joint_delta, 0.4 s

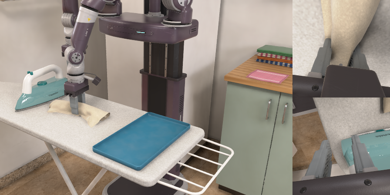R joints -5 22 46 111 0 1 98, 320 -167 998, 0 0 -100, 100 -4 0, 36. L joints -30 64 24 69 0 22 -51, 445 -29 896, 1 0 -100, -99 -16 0, 33. Torso joints 895. Base. Camera 1226 852 1425, -76 -53 -38, -58 82 1

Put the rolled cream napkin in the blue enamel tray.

R500500500500500500500500 L501488504510505495494499 B500500500
